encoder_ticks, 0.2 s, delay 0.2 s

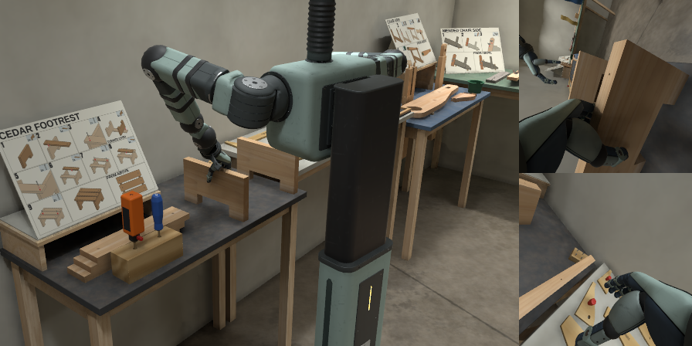R joints 78 78 98 113 52 18 -72, 485 -340 216, 0 0 -100, 99 17 0, 80, tips 13 -7 104, 17 85 105, 3 86 105, -11 86 102. L joints 105 13 31 109 -5 18 -104, 447 4 117, 36 3 -93, -4 100 2, 48, tips 13 -9 105, 17 -69 106, 3 -70 106, -11 -70 103. Torso joints 806. Base. Camera -859 1093 832, 66 -65 -38, -69 -72 2
2940,2938,3158,3335,2641,2253,1227,80,13,-7,104,17,85,105,3,86,105,-11,86,102,3245,2190,2401,3289,1990,2249,869,48,13,-9,105,17,-69,106,3,-70,106,-11,-70,103,806,0,0,2048

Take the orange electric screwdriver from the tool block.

2940,2939,3158,3336,2640,2252,1227,80,13,-7,104,17,85,105,3,86,105,-11,86,102,3325,2202,2415,3372,2021,2263,912,49,13,-8,105,17,-70,106,3,-70,106,-11,-70,103,806,0,0,2048
